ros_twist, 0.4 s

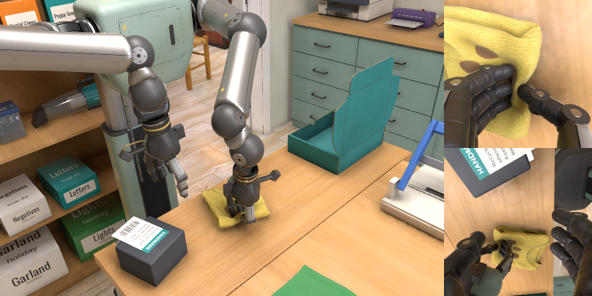R 460 -195 165, 0 9 -100, -100 8 0, 80, tips 0 -49 145, 23 48 147, 0 48 147, -23 48 147. L 542 -51 20, -19 8 -98, 91 -36 -21, 4, tips 0 8 139, 23 -14 144, 0 -13 144, -23 -13 144. Base. Camera 1128 -559 706, -67 52 -52, 65 76 -7

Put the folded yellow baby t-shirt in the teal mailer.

right_twist: {linear: {x: 0.000, y: 0.000, z: 0.000}, angular: {x: 0.00, y: 0.00, z: 0.00}}
right_gripper: {position: 0.080}
right_thumb: {thumb_x: 0.000, thumb_y: 0.000, thumb_z: 0.000}
right_index: {index_x: 0.000, index_y: 0.000, index_z: 0.000}
right_middle: {middle_x: 0.000, middle_y: 0.000, middle_z: 0.000}
right_ring: {ring_x: 0.000, ring_y: 0.000, ring_z: 0.000}
left_twist: {linear: {x: -0.007, y: 0.003, z: -0.002}, angular: {x: 0.02, y: 0.04, z: 0.00}}
left_gripper: {position: 0.000}
left_thumb: {thumb_x: 0.000, thumb_y: -0.007, thumb_z: 0.003}
left_index: {index_x: 0.000, index_y: 0.006, index_z: 0.001}
left_middle: {middle_x: 0.000, middle_y: 0.006, middle_z: -0.001}
left_ring: {ring_x: 0.000, ring_y: 0.006, ring_z: 0.000}
cmd_vel: {linear: {x: 0.000, y: 0.000}, angular: {z: 0.000}}
